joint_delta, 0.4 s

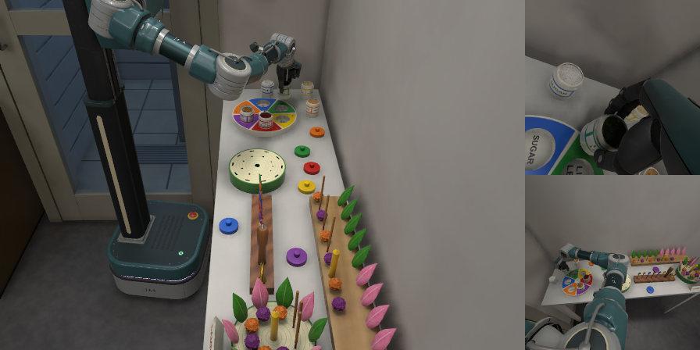R joints 67 11 -87 82 72 -49 -8, 505 189 88, 1 0 -100, 22 98 0, 42, tips 15 17 124, 24 73 125, 6 74 125, -10 43 56, -22 42 51. Torso joints 747. Base. Camera 560 -1229 841, -7 76 -64, 99 10 2

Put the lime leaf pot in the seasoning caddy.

R492585497568512508480485t501518497i499491499m500492498r500500500l500500500 B500500500
